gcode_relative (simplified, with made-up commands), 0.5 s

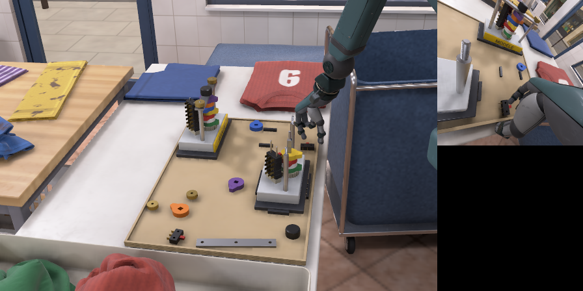R 143 -465 58, -3 23 -97, 14 -96 -23, 30, tips 15 16 125, 15 78 125, 6 43 74. Base. Camera 932 547 805, -38 -77 -52, -88 48 -5

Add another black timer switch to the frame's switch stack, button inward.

G91 G1 X0.1 Y1.2 Z-14.7 A0.0 B0.0 C0.0 S30.2
